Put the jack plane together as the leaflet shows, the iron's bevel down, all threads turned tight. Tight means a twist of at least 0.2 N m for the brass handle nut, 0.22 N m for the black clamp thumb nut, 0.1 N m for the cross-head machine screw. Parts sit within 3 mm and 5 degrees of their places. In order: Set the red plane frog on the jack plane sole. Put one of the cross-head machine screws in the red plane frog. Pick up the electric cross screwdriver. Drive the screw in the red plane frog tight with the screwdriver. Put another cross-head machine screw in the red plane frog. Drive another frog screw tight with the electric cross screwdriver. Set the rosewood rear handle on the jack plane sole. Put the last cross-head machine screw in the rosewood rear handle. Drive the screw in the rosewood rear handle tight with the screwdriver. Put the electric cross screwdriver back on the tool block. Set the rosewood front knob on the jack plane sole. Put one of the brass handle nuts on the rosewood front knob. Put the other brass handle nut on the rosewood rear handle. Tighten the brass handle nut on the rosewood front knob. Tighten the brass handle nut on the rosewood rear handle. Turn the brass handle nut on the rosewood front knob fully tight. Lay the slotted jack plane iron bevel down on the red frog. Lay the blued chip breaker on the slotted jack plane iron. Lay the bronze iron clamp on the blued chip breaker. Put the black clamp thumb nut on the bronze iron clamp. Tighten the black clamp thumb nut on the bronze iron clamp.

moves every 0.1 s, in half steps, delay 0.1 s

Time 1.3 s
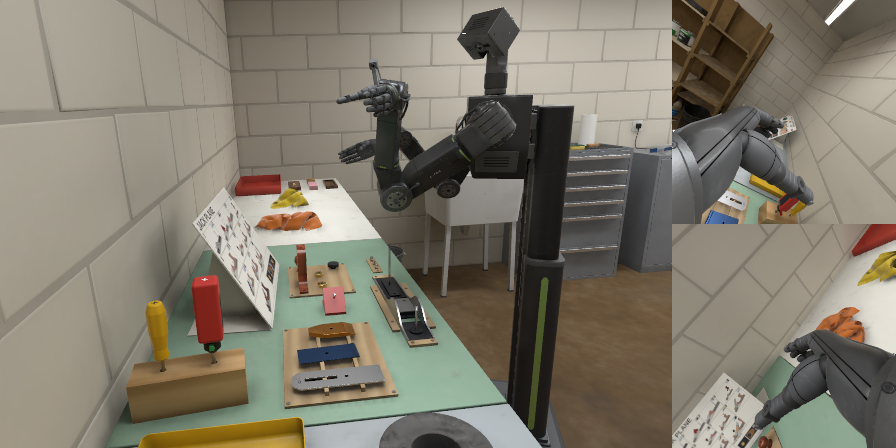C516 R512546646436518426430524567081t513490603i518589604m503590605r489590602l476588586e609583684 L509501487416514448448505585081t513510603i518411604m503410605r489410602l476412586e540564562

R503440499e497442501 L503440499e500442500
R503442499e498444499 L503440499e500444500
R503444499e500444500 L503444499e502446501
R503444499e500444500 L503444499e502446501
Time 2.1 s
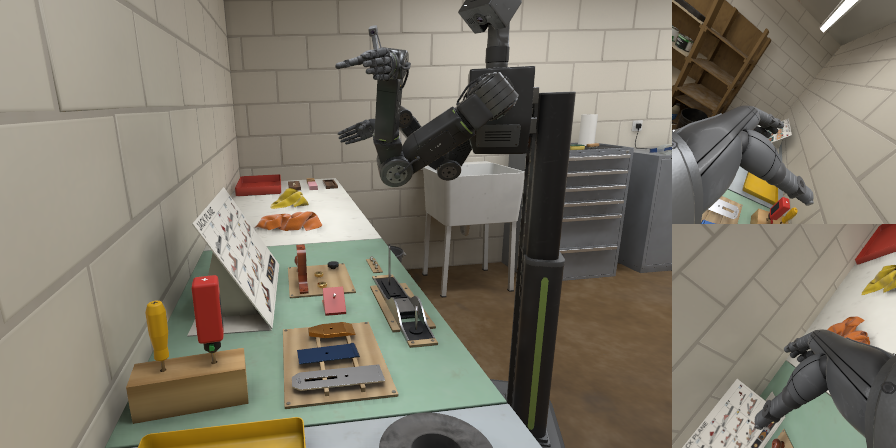C516 R512528646436518426430524567081t513490603i518589604m503590605r489590602l476588586e609565684 L509483487416514448448505585081t513510603i518411604m503410605r489410602l476412586e540546562

hold
hold
hold
hold
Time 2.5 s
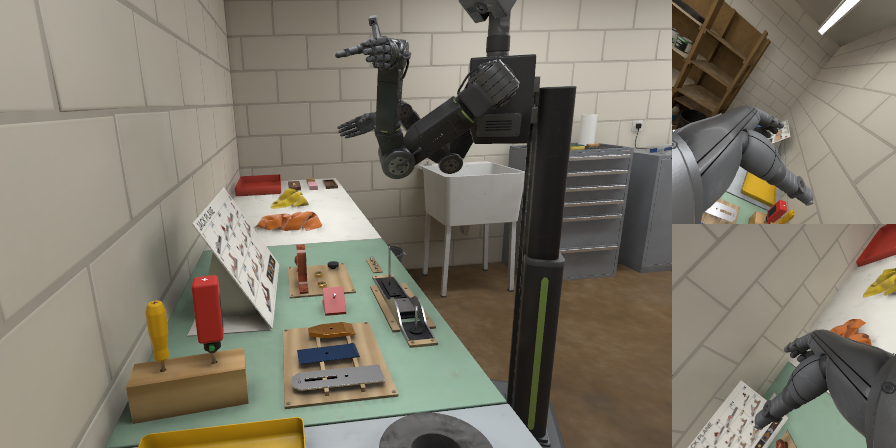C516 R512525645436518426430524567081t513490603i518589604m503590605r489590602l476588586e610561684 L509480487416514448448505585081t513510603i518411604m503410605r489410602l476412586e542543562

hold
B499504501
B498511503
B497521505
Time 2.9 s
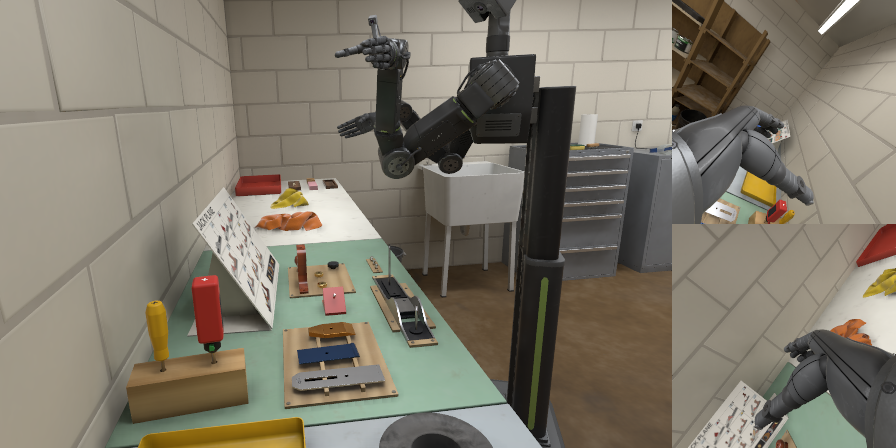C516 R512525645436518425429524567081t513490603i518589604m503590605r489590602l476588586e609561682 L509480487416514448448505585081t513510603i518411604m503410605r489410602l476412586e541543560

R502496489 B495529507
B493538509
B492545511
B491552512
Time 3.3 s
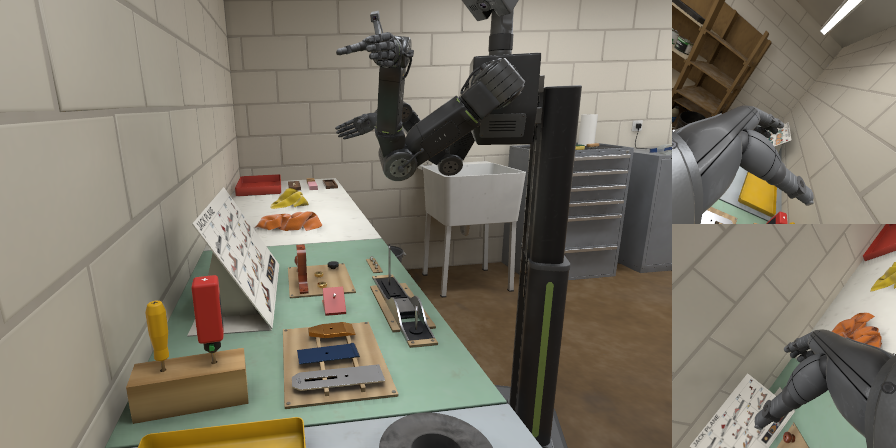C516 R509525629437518424428524565081t513490603i518589604m503590605r489590602l476588586e606561666 L510480471417514446446505584081t513510603i518411604m503410605r489410602l476412586e541543543

B490558513
B489562515
B489565516
L502500494 B488567516
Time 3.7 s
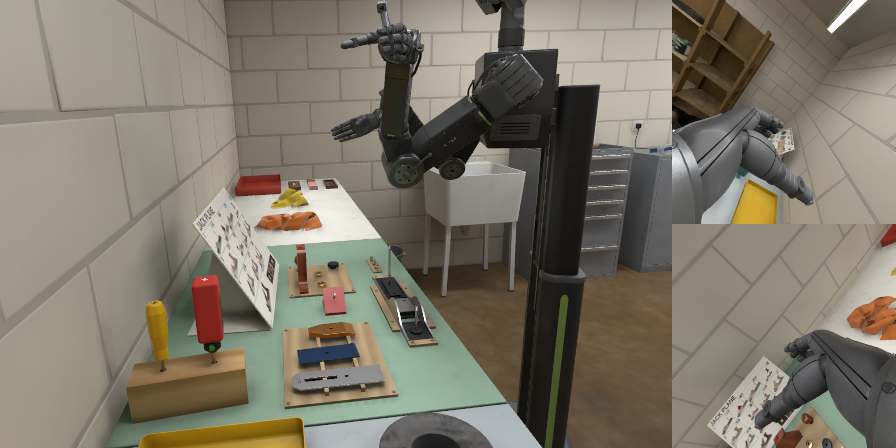C516 R506525600440518422425524562081t513490603i518589604m503590605r489590602l476588586e601561640 L513480442419514443443505582081t513510603i518411604m503410605r489410602l476412586e541543514

B488569516
B488568516
B489566516
B489562515
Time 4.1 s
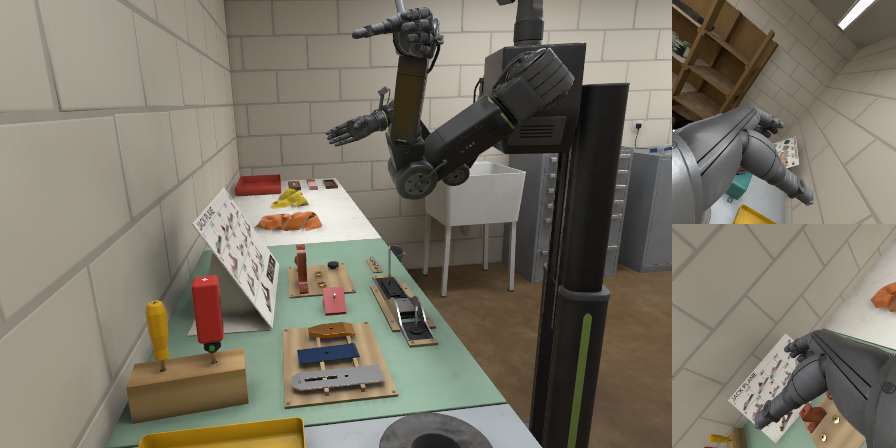C516 R503524565444518419423524559081t513490603i518589604m503590605r489590602l476588586e596561611 L517480407422514439439505579081t513510603i518411604m503410605r489410602l476412586e542543482

B490558514
B491553513
B492547511
B493539509
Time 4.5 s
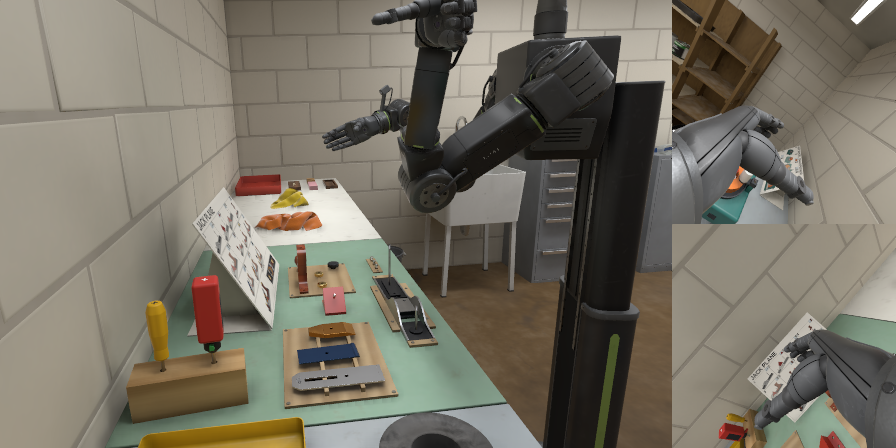C516 R502524536447518417420524556081t513490603i518589604m503590605r489590602l476588586e593561587 L522480379424514436436505577081t513510603i518411604m503410605r489410602l476412586e544543456

B495531507
B496522506
B498513503
hold
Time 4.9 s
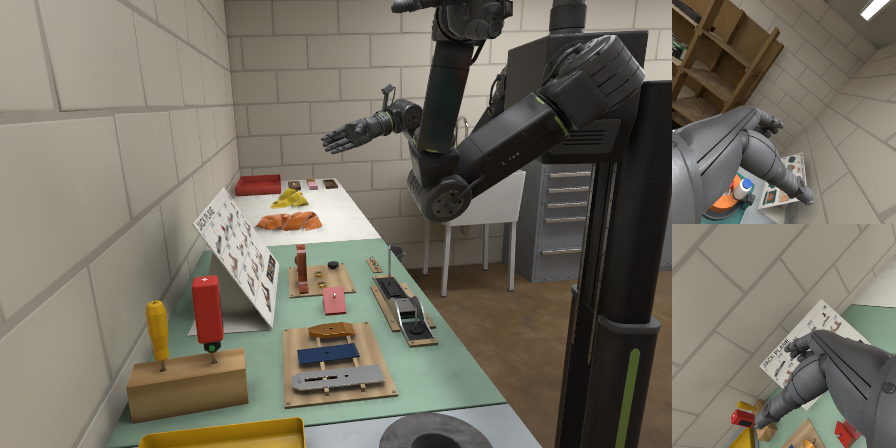C516 R502524522449518416419524554081t513490603i518589604m503590605r489590602l476588586e592561576 L526480365426515435435505576081t513510603i518411604m503410605r489410602l476412586e545543445

hold
hold
hold
hold
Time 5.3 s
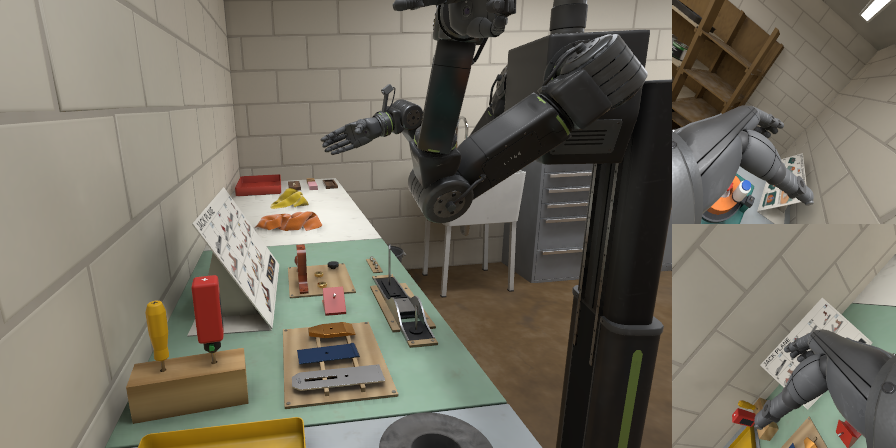C516 R502525523449518416419524554081t513490603i518589604m503590605r489590602l476588586e592561576 L525480366426514435435505576081t513510603i518411604m503410605r489410602l476412586e545543445

hold
hold
hold
hold
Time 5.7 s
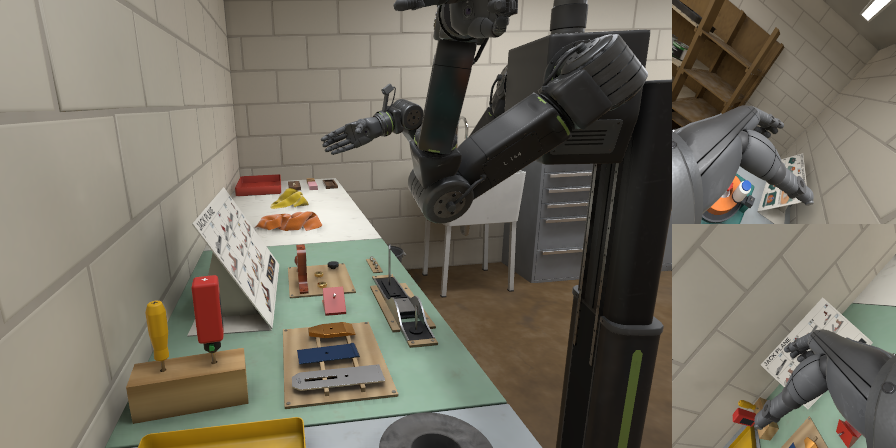C516 R502524522449518416419524554081t513490603i518589604m503590605r489590602l476588586e592561576 L526480365426514435435505575081t513510603i518411604m503410605r489410602l476412586e545543445

hold
Ri499500500m500489500r500496501
Ri497500500m500467492r500476499l501487505
Ri496500500m501452473r501449481l504461502
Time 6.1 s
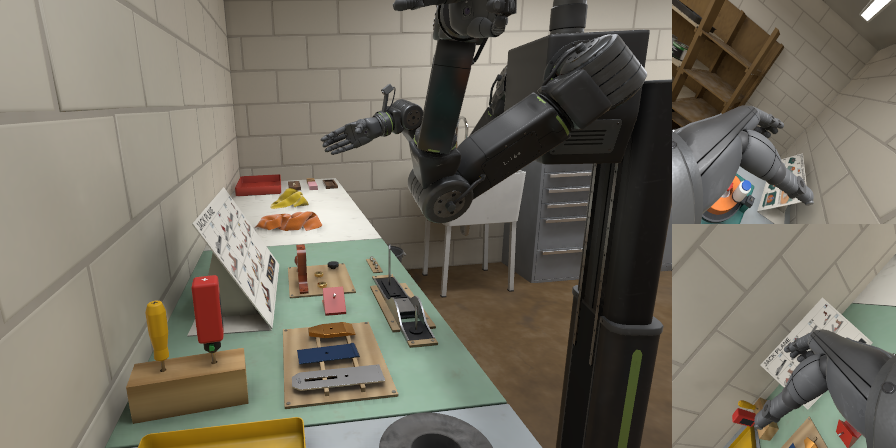C516 R502524522449518416419524554081t513490603i517589604m503583605r489588603l476588586e592561576 L525480365426514435435505575081t513510603i518411604m503410605r489410602l476412586e545543445

Ri496500500m502460461r502450459l506447481
Rm502479466r503470456l505459462
Rl503483464
Rm500499493l501498482
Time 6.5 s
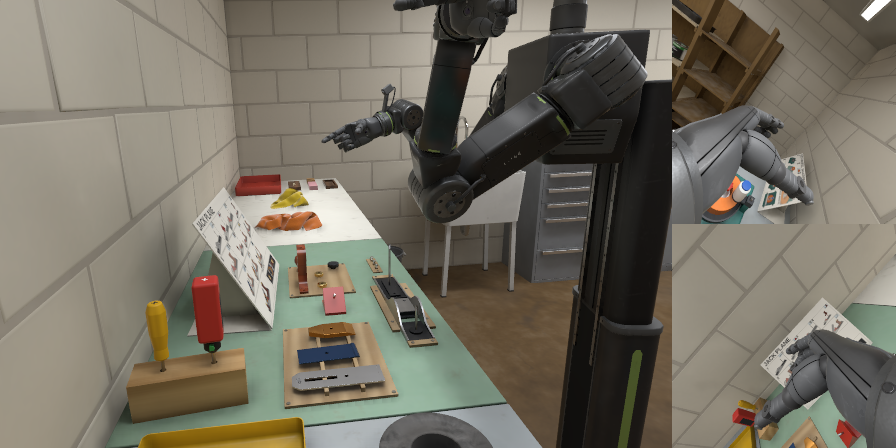C516 R502524522449518416419524554060t513490603i513588604m505537566r492533562l482532563e592561576 L525480365426514435435505575081t513510603i518411604m503410605r489410602l476412586e545543445

Rr500501497
R503502499502498501500t500504501i500495501r500500498l500501497
R502512497504496501500t500510501r500500499l500501497
R499530494512492501500t500508501i500495501
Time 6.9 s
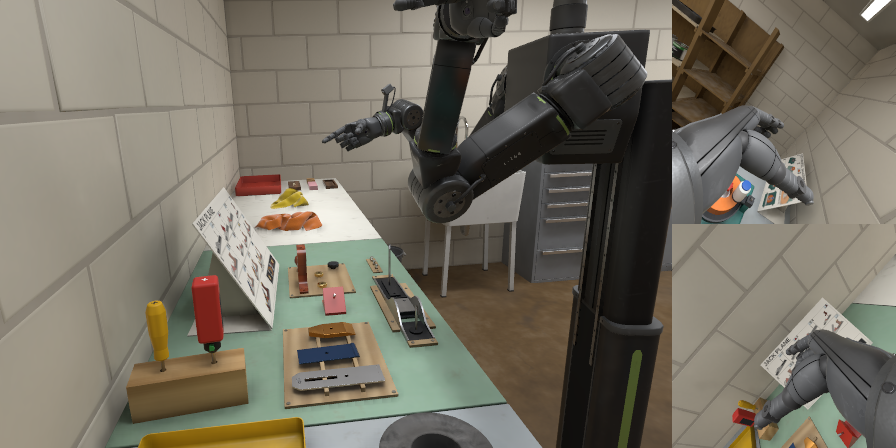C516 R502525522449518416419524554056t513492604i513584605m505537562r492534556l482533551e593561576 L525480365426514435435505575081t513510603i518411604m503410605r489410602l476412586e545543445

R495556489520484499500t500506500i500499499
R491580484529478500500i500501499
R489596480534474499500i500502498
R488606479537472499500t500501500
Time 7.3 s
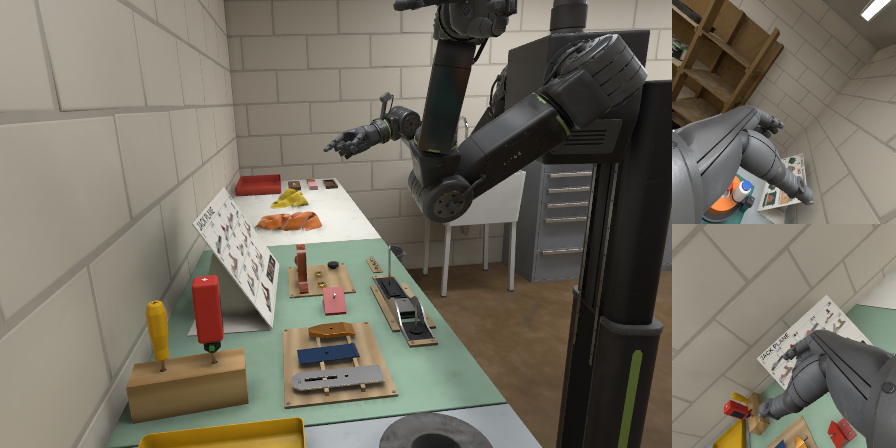C516 R501534520457527414415518549045t513499604i513577607m505537562r492534555l482533550e594560580 L526480365426514435435505576081t513510603i518411604m503410605r489410602l476412586e545543445

R489610478539470500500
R489610478539470500500t500502501i500502500
R489610478539470500500t499500500i500499500
R489608478540470498500e472480512
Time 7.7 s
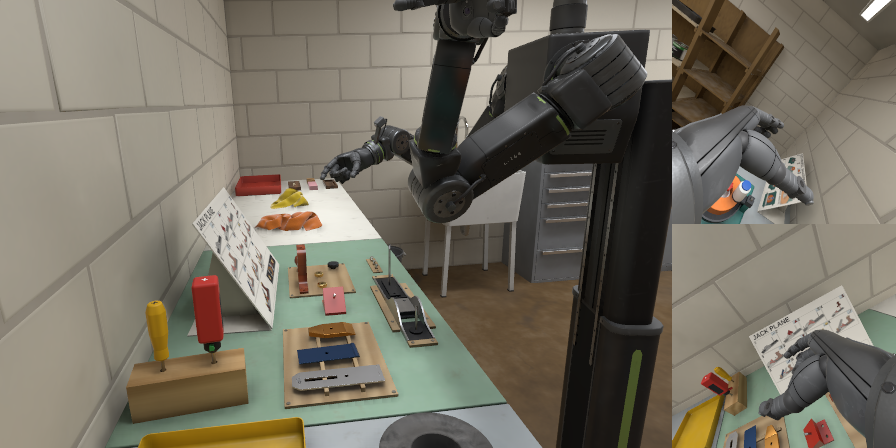C516 R499552516470545416408509537046t513500605i513581605m505537562r492534555l482533550e593558583 L525480365426514435435505576081t513510603i518411604m503410605r489410602l476412586e545543445

R489608478542470500500t500499500e467480506
R489608478542470500500e463484501
R489610478540470501500
R490610476539470500500
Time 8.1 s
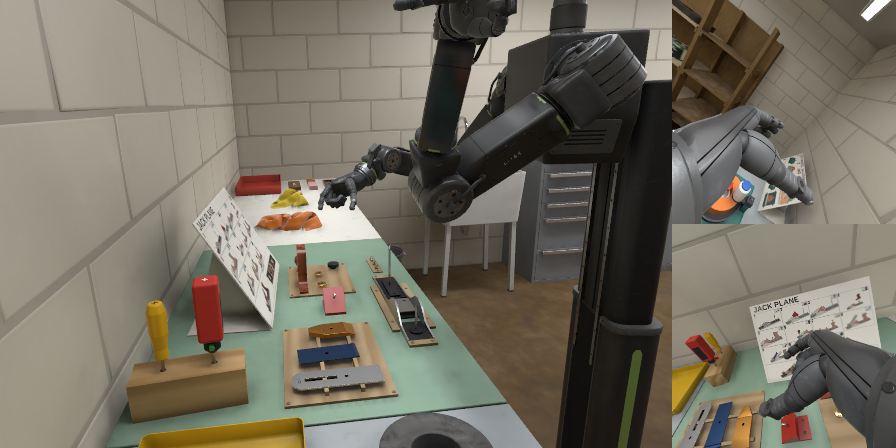C516 R497570513484563424403502523045t513500605i513578605m505537562r492534556l482533550e588555583 L525480365426514435435505576081t513510603i518411604m503410605r489410602l476412586e545543445

R488610475539470500500
R489608473540470498500
R488608475542470500500
R490604476539470500500
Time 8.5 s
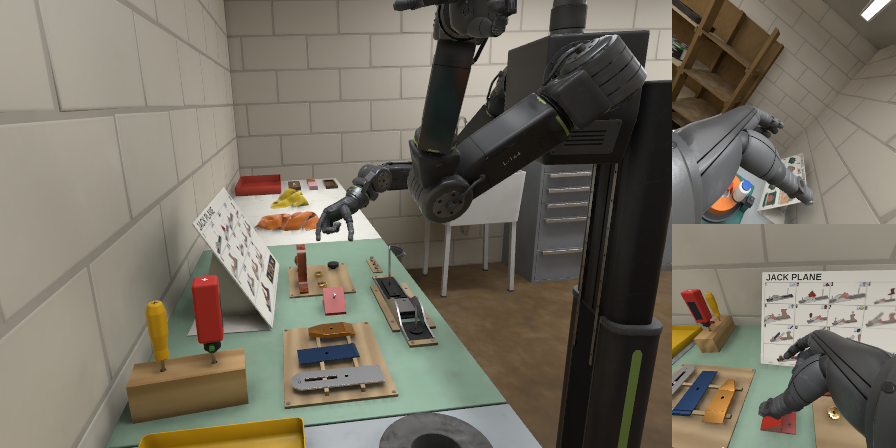C516 R496589509496578437400500506045t513500605i513578605m505537562r492534555l482533550e582555579 L525480365426514435435505576081t513510603i518411604m503410605r489410602l476412586e545543445

R490596479536474501500
R494582481530478502500
R496560485523484501500
R500538490516490501500
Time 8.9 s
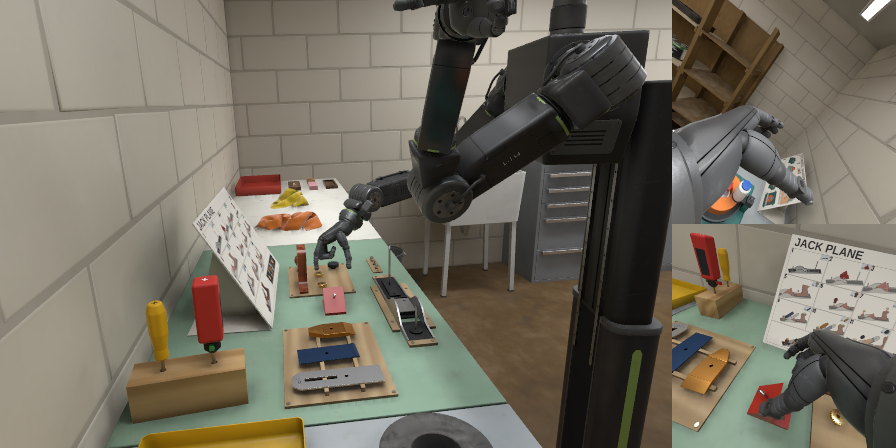C516 R494604506504588453400499491045t513500605i513578605m505537562r492534556l482533550e576555572 L525480365426514435435505576081t513510603i518411604m503410605r489410602l476412586e545543445

R501520496
hold
hold
R502498501500500500500
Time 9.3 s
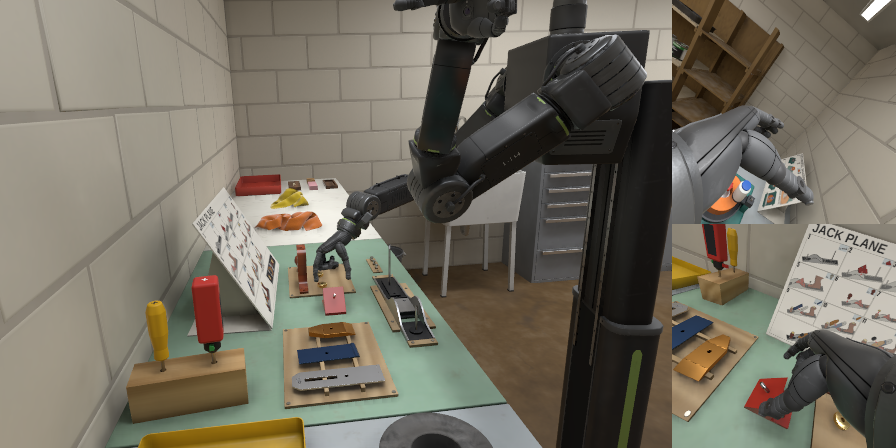C516 R494608505505591458401500488045t513500605i513578605m505537562r492534555l482533550e575555571 L525480365426514435435505575081t513510603i518411604m503410605r489410602l476412586e545543445

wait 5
R504498501
hold
hold
R503498499
hold
hold
hold
hold
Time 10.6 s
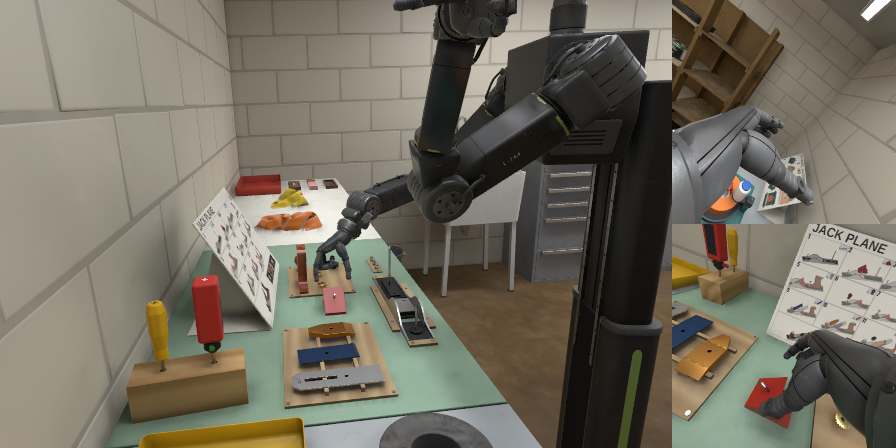C516 R494608505505591458401500488045t513500605i513578605m505537562r492534555l482533550e575555571 L525480365426514435435505575081t513510603i518411604m503410605r489410602l476412586e545543445

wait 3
R504506501
R503518502
R505536503
R505548503
R505552503
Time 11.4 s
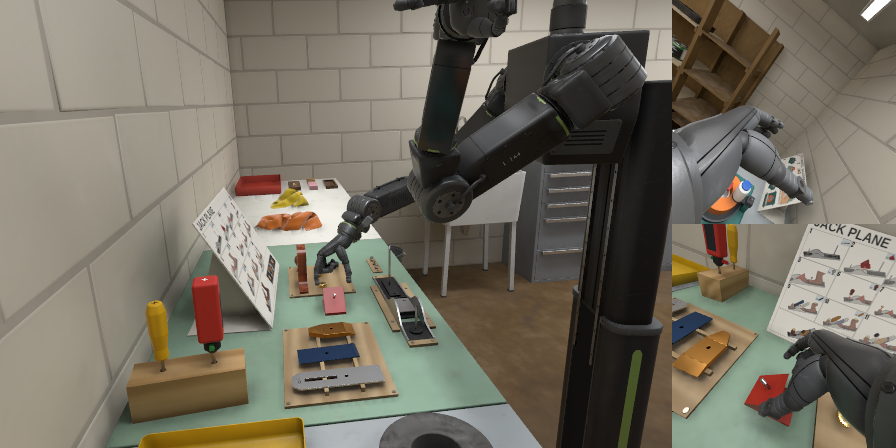C516 R494613506505591458401500488045t513500605i513578605m505537562r492534555l482533550e575556570 L525480365426514435435505576081t513510603i518411604m503410605r489410602l476412586e545543445

R504550501
R504538501
R503528502
hold
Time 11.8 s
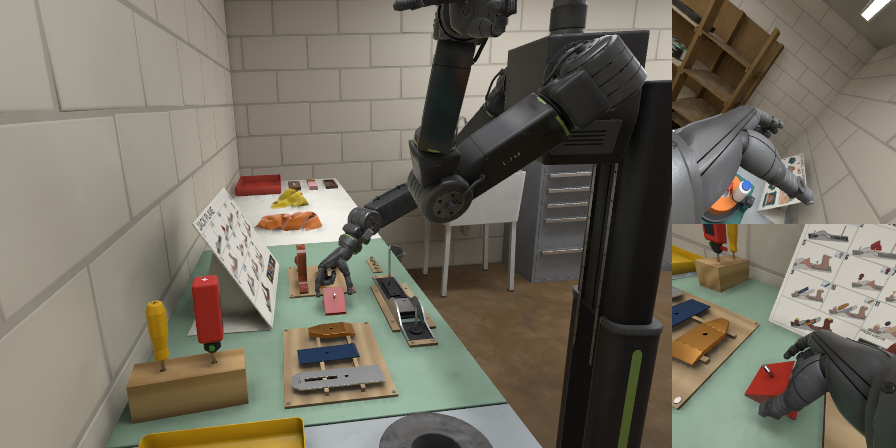C516 R494620506505591458401500488045t513500605i513578605m505537562r492534555l482533550e575557567 L525480365426514435435505576081t513510603i518411604m503410605r489410602l476412586e545543445

hold
hold
R503500499
Rt500504500i500494500
hold
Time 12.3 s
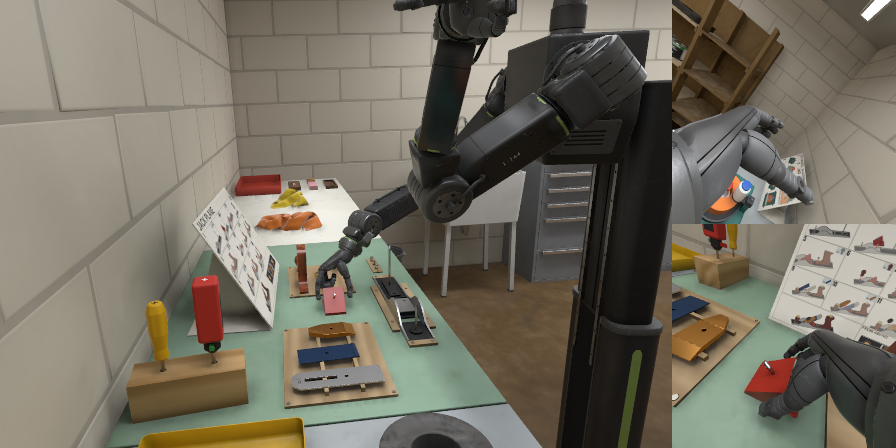C516 R495621506505591458401500488044t513500605i513577605m505537562r492534556l482533550e576557566 L525480365426514435435505575081t513510603i518411604m503410605r489410602l476412586e545543445

Ri500494500
Rt500503500i500495500
Rt500503500i500495500
Rt500503500i500499500
Rt500503500
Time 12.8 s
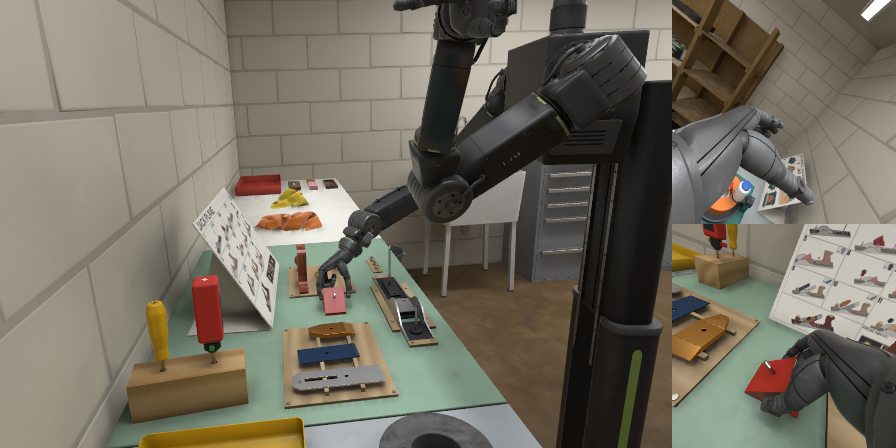C516 R494621506505591458401500488036t513505605i513571605m505537562r492534555l482533550e575558566 L525480365426514435435505575081t513510603i518411604m503410605r489410602l476412586e545543445

Rt500503500
Rt500503500
Rt500503500
Rt500503500
Rt500499500
Rt501516498i501483498m500500499r500500499l500500499
Rt502533492i503466492m500500497r500500497l500500498
Rt504545483i505456483l501500498
Rm500500497l501500498
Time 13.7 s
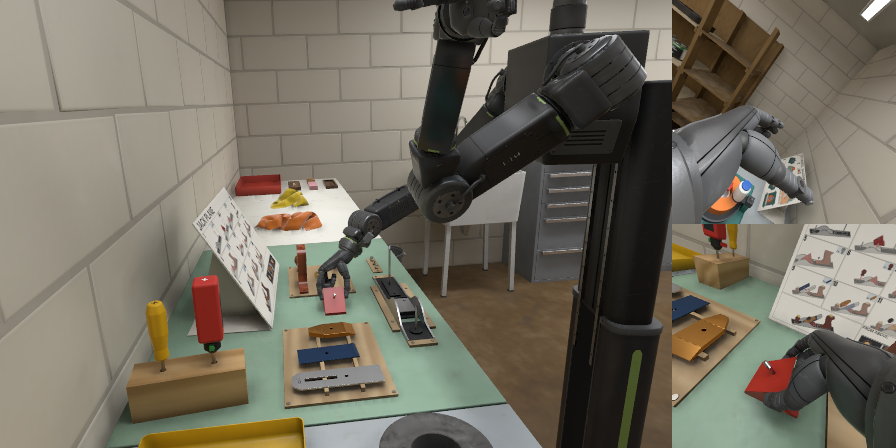C516 R494621506505591458401500488029t513511605i513569605m505537560r492534554l482533549e576558566 L525480365426514435435505575081t513510603i518411604m503410605r489410602l476412586e545543445

Rt505545481i506455481m500500497r500500498l501501498
Rt505544482r500500498
Rm500500497r500500498l500500498
hold
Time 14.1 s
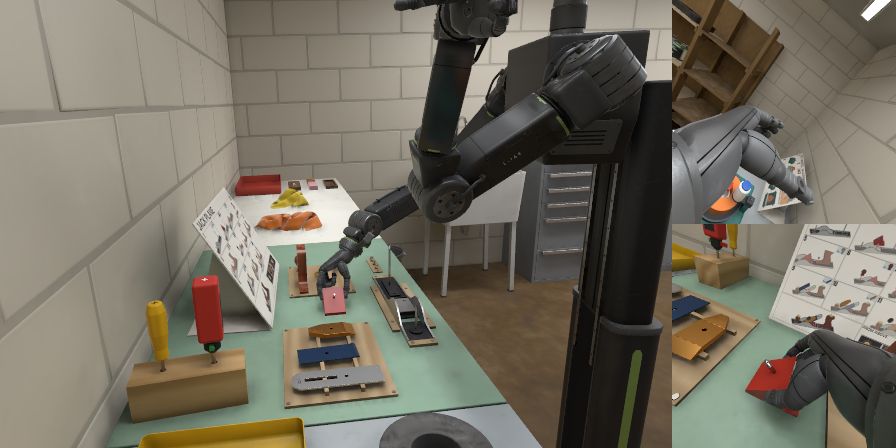C516 R495621506505591458401500488028t513513604i512571605m505537557r492534551l482534546e576558566 L526480365426514435435505575081t513510603i518411604m503410605r489410602l476412586e545543445

Ri507453481m500500498r500500498l500500498
Rm500500498r500500498
R502496501
R502486501t504542483m500501498r500501498l500501498
R502472501e494488513
R506448499
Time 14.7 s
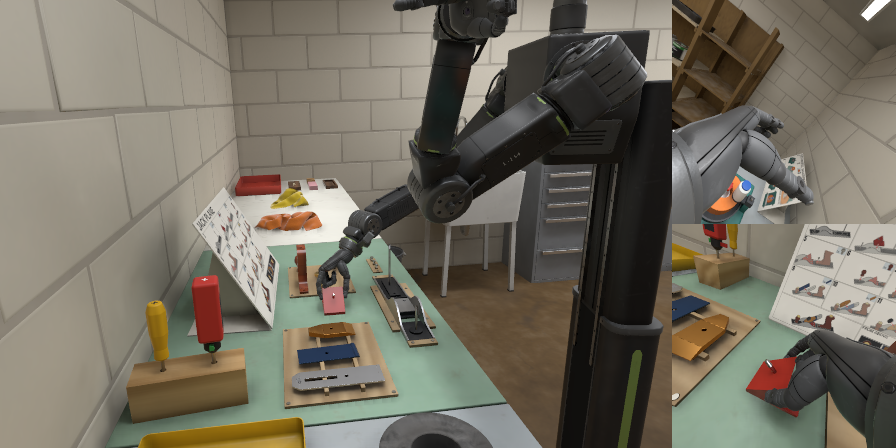C516 R495620506505591458401500488028t512513604i511571605m505538553r492534548l482535543e576557567 L525480365426514435435505576081t513510603i518411604m503410605r489410602l476412586e545543445

R514428497
R539424496
R569434492501498503500r500501500
R601452487499498504500
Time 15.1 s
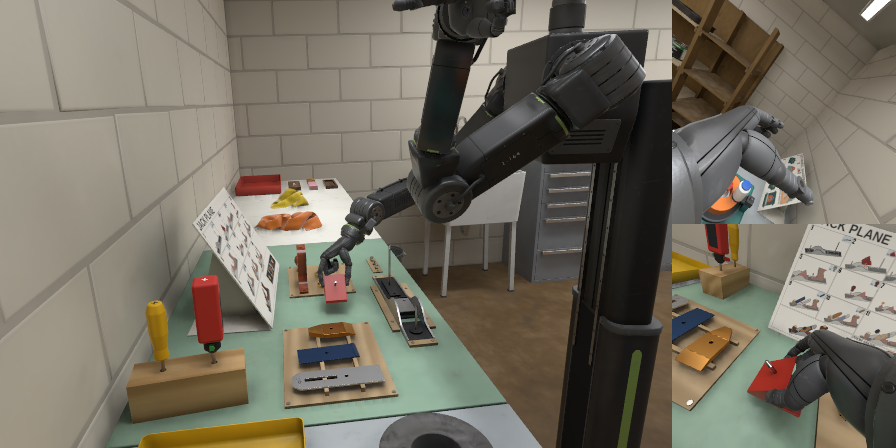C516 R499610505504591458401500488028t512513604i511571605m505538553r492535547l482535543e579556573 L525480365426514435435505575081t513510603i518411604m503410605r489410602l476412586e545543445

R623468483498498506500
R637476480497498508500
R640482480497500508500r499501499
R635486481498500506500
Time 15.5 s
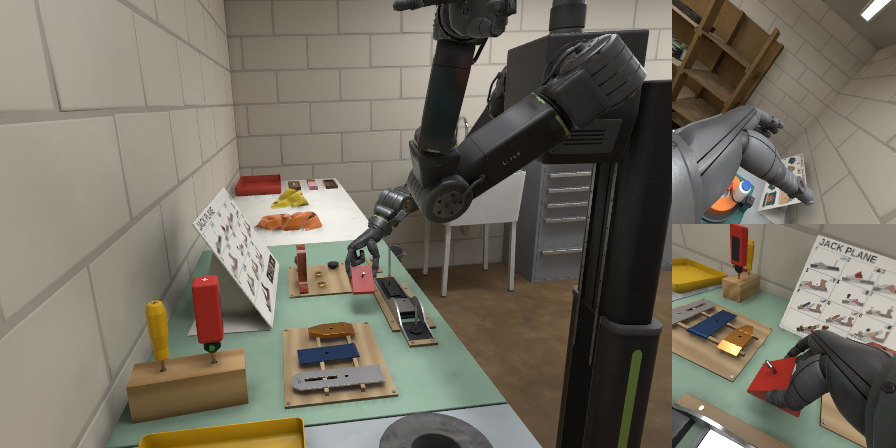C516 R518605503501591458401495488028t512513604i511571605m505538553r492535547l482535543e594560579 L525480365426514435435505575081t513510603i518411604m503410605r489410602l476412586e545543445

R625494484499500504500
R597500489e567508515
R569506494499498502500e546502510
R540506498e523500509
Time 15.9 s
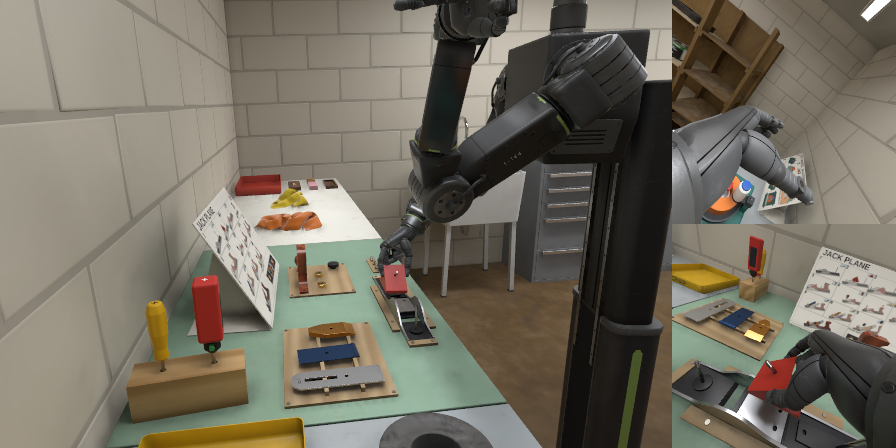C516 R535605501499591458401493488028t512513604i511571605m505538553r491536547l482535543e606562581 L526480365426514435435505575081t513510603i518411604m503410605r489410602l476412586e545543445

Re509498504
R510500500
hold
hold
Rt504542483i508452481
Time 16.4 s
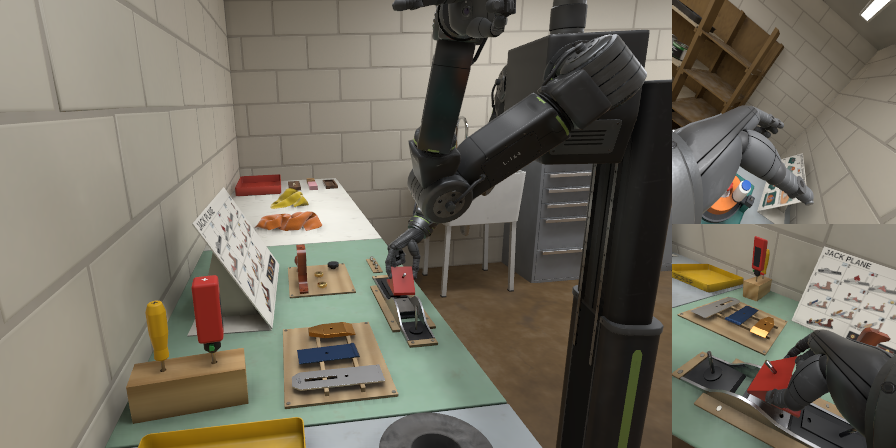C516 R537606501499590457401493488028t512513604i511571605m505538553r491536547l482535543e608562582 L525480365426514435435505575081t513510603i518411604m503410605r489410602l476412586e545543445

hold
hold
hold
hold
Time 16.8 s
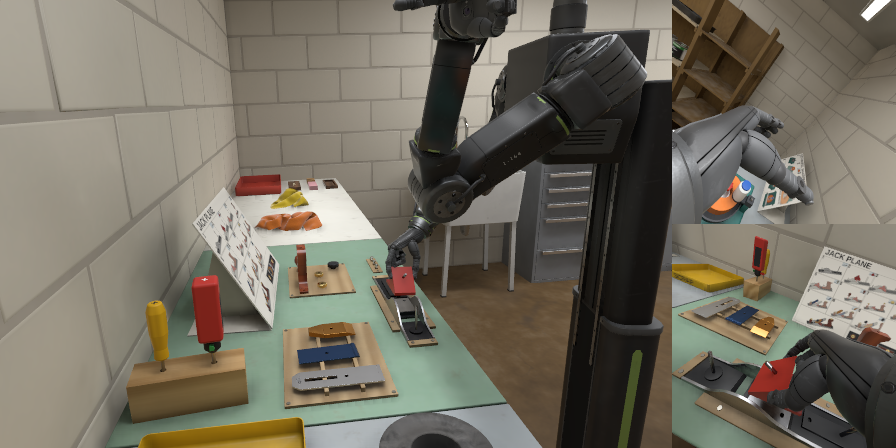C516 R537606501499590457401493488028t509514604i512571605m505538553r491536547l482535543e608562582 L525480365426514435435505575081t513510603i518411604m503410605r489410602l476412586e545543445

R501496498
hold
hold
R502496501
hold
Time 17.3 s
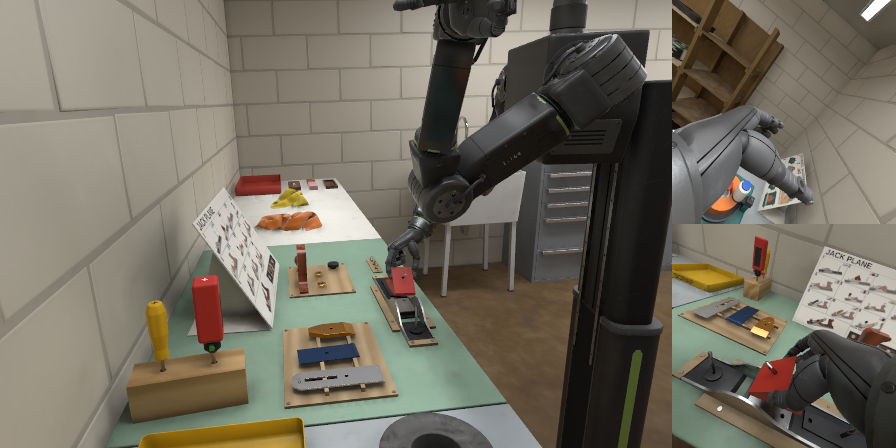C516 R537607501499590457401493488028t509514604i512571605m505538553r491536547l482535543e608562581 L525480365426514435435505575081t513510603i518411604m503410605r489410602l476412586e545543445

hold
Rt508541483
hold
hold
hold
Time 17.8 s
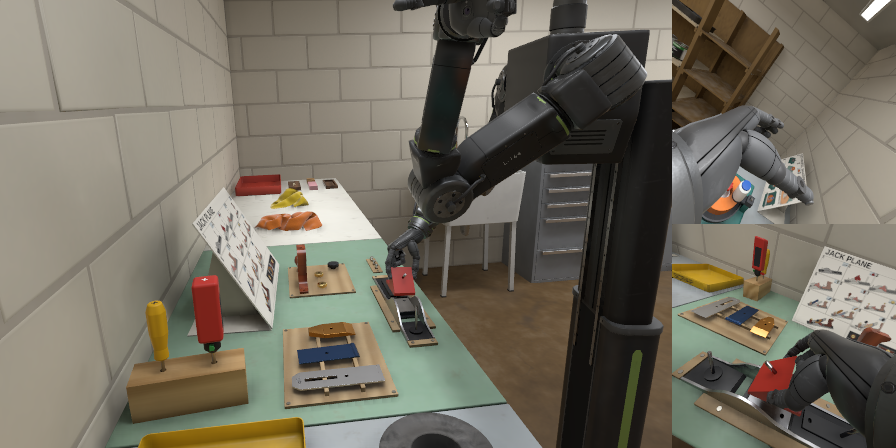C516 R537607501499590457401493488028t511514604i512571605m505538553r491536547l482535543e608562581 L525480365426514435435505575081t513510603i518411604m503410605r489410602l476412586e545543445

hold
R504500501498502499500
R506506499494504498500
R508510498492506497500
R508512498491506496500
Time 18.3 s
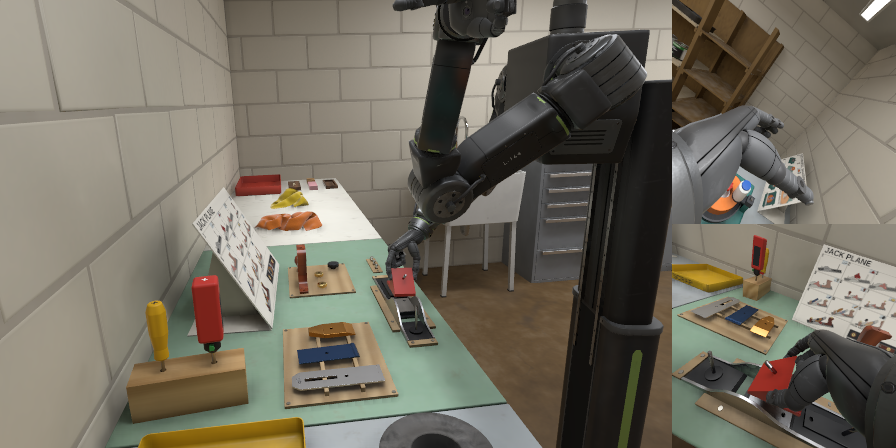C516 R537608500499589455401494489028t511514604i512571605m505538553r491536547l482535543e609563581 L525480365426514435435505575081t513510603i518411604m503410605r489410602l476412586e545543445

R506514499492506494500
R503514499496504492500
R499516502497502491500
R496518502496500488500
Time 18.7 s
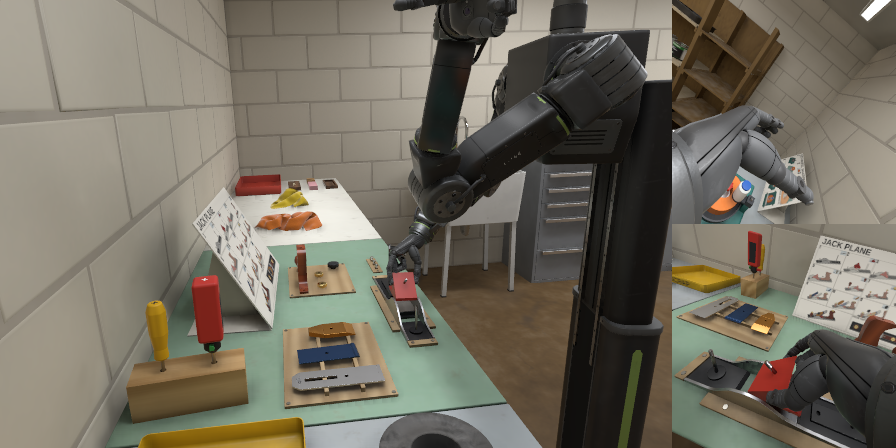C516 R538611500502588452400498492028t511514604i512571605m505538553r491536547l482535543e609563580 L525480365426514435435505575081t513510603i518411604m503410605r489410602l476412586e545543445

R498522503495500489500
R499522504495500494500
R502522504494500498500
R503518502496500499500
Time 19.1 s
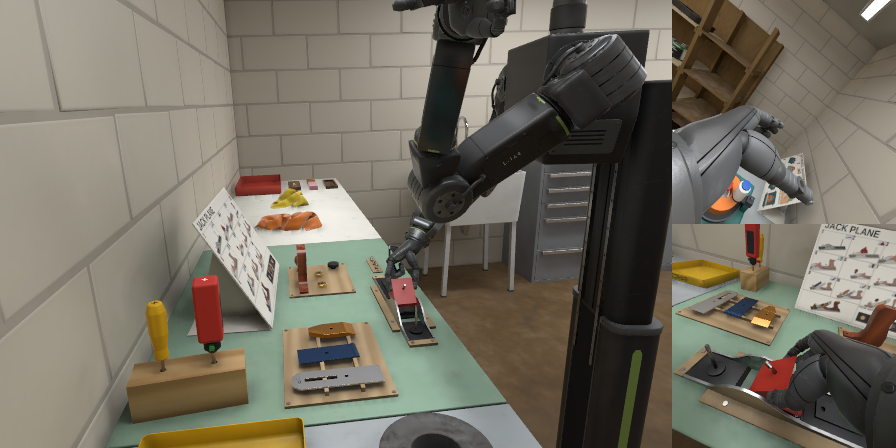C516 R537615501506586450400502492028t511514604i512571605m505538553r491536547l482535543e608563580 L525480365426514435435505576081t513510603i518411604m503410605r489410602l476412586e545543445

R502512501
R502506501
R502502501
hold
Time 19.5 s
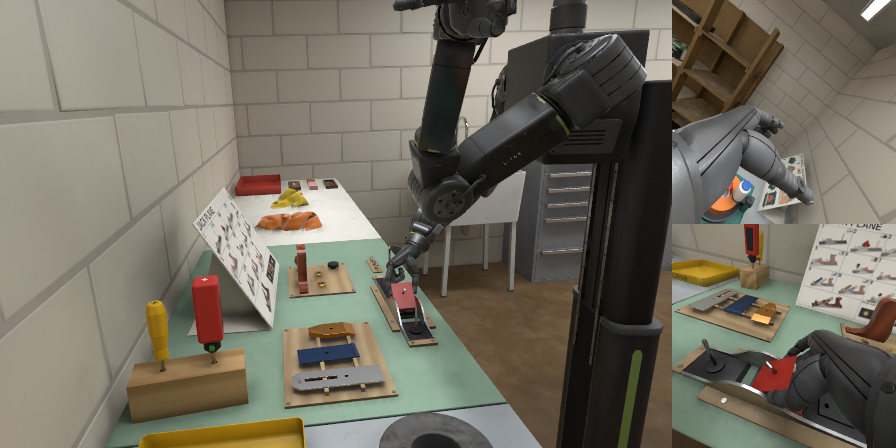C516 R537617501506586449400502492028t510514604i512571605m505538553r491536547l482535543e608563580 L525480365426514435435505575081t513510603i518411604m503410605r489410602l476412586e545543445

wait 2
R502496504
R503496507t508541483
R502496508
R502496508502500501500
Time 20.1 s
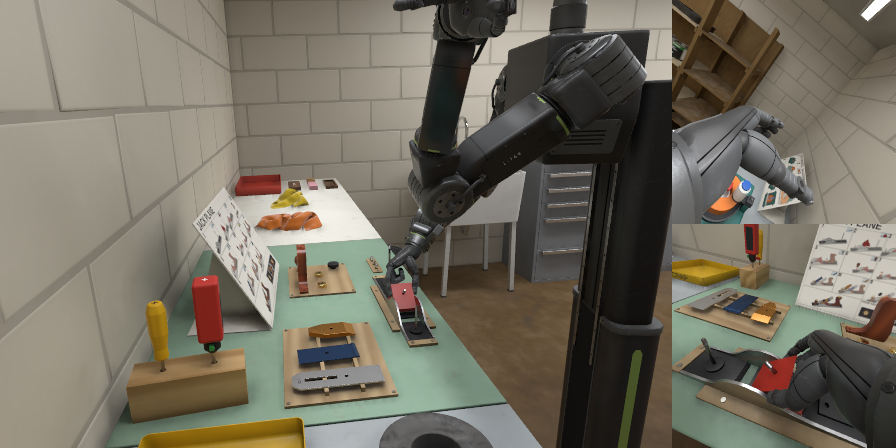C516 R537617501506586449400502492028t511514604i512572605m505538553r491536547l482535543e608563580 L525480365426514435435505575081t513510603i518411604m503410605r489410602l476412586e545543445

R502498504504500501500
R502498501509500501500
R502500497509500501500
R502500497509500501500
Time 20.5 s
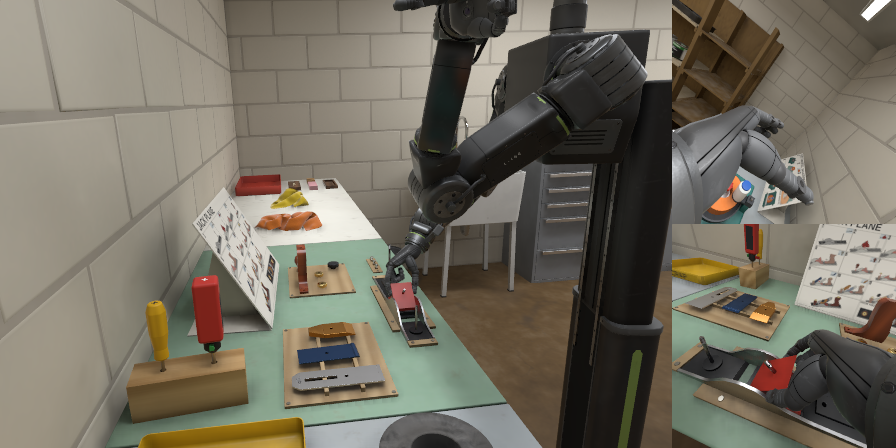C516 R537617501506587451400502491028t512514604i513571605m505538553r491536547l482535543e608563580 L526480365426514435435505575081t513510603i518411604m503410605r489410602l476412586e545543445

hold
R504498498
hold
hold
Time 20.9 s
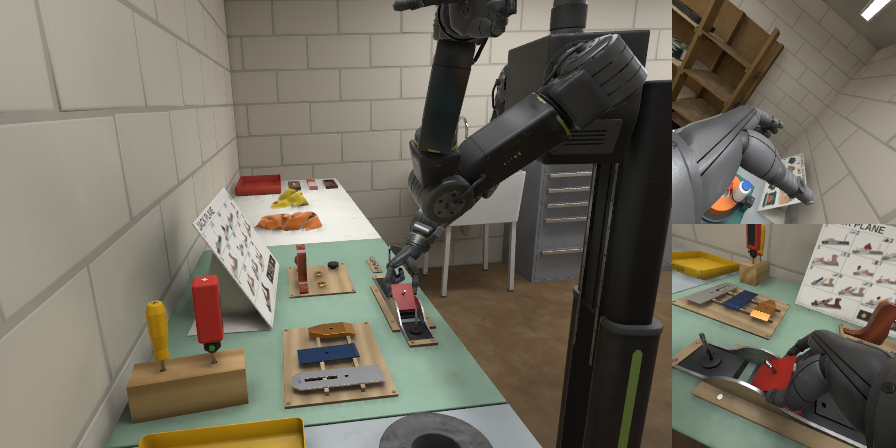C516 R537618501505589454400501491028t512514604i512572605m505538553r491536547l482535543e608564579 L525480365426514435435505575081t513510603i518411604m503410605r489410602l476412586e545543445

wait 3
R503500499t504523495i503473496
R503498499t501500500i500499500
Rt500499500i500501500
R503498499t500499500i500502500
Rt500499500i500501500
